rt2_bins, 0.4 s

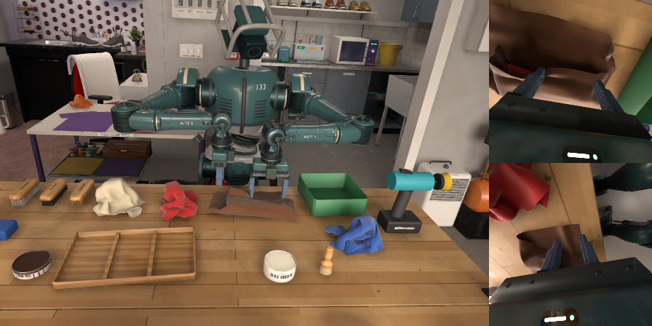R 338 -75 63, 1 -1 -100, -100 8 -1, 35. L 397 84 47, 0 0 -100, 1 100 0, 94. Base. Camera 1350 -55 604, -90 5 -43, 3 100 6

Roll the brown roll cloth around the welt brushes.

0 128 128 127 128 128 136 174 118 132 136 128 128 102 79 128 128 128
